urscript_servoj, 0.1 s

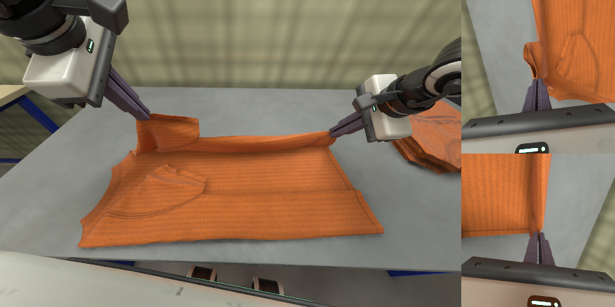R joints 116 57 -109 114 -99 68 -41, 537 -243 883, 49 6 -87, 85 17 50, 5. L joints 148 58 -113 128 -75 87 -14, 400 245 990, 42 5 -91, -89 -18 -42, 2. Torso joints 216. Base. Head 9 49. Camera 148 12 1182, 65 10 -75, 15 -99 0
servoj([2.0238, 0.9997, -1.8965, 1.9910, -1.7307, 1.1860, -0.7204]) # right
rq_move(246) # right
servoj([2.5749, 1.0203, -1.9717, 2.2323, -1.3050, 1.5161, -0.2524]) # left
rq_move(251) # left
set_torso([0.216])
set_base([0.000, 0.000, 0.0000])
set_head([0.1504, 0.8504])

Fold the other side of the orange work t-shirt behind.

servoj([2.0180, 1.0039, -1.8961, 1.9691, -1.7287, 1.1804, -0.7405]) # right
rq_move(244) # right
servoj([2.5542, 0.9972, -1.9701, 2.2074, -1.3217, 1.4982, -0.2623]) # left
rq_move(248) # left
set_base([-0.007, 0.000, 0.0151])
